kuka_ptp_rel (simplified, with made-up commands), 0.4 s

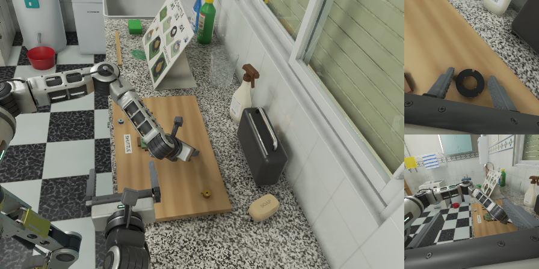R joints 58 32 -13 98 124 -82 143, 417 -106 1227, -11 99 -7, 99 11 8, 110. L joints 94 25 -107 82 -130 93 113, 596 236 930, 46 59 -67, 79 -61 0, 64. Torso joints 376. Base. Camera 481 -556 1798, 14 70 -70, 99 -8 11

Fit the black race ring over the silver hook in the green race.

L: PTP_REL {A1 -0.06, A2 -0.02, A3 -0.04, A4 0.04, A5 -0.06, A6 0.02, A7 0.08}
L: GRIP(37.8)
